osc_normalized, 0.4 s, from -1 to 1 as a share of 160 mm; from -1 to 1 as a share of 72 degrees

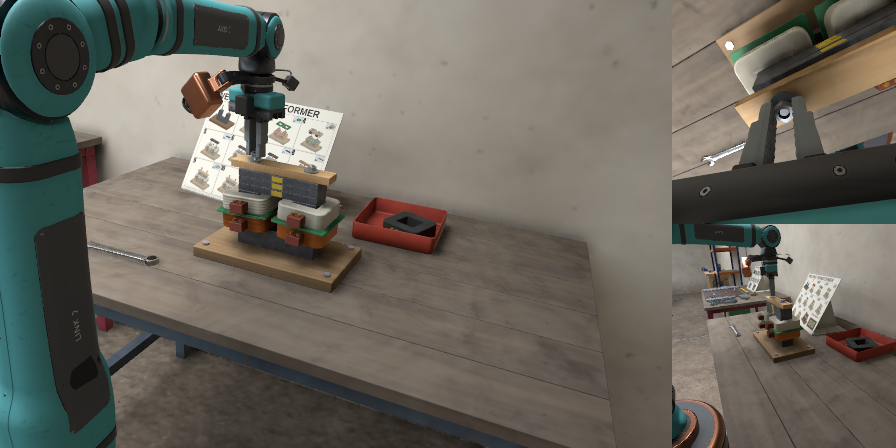R 597 131 229, 0 0 -100, -7 -100 0, 17. Camera -224 -523 520, 81 44 -39, 51 -86 8

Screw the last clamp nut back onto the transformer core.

[-0.002, -0.001, -0.001, 0.003, -0.004, -0.638, 0.77]
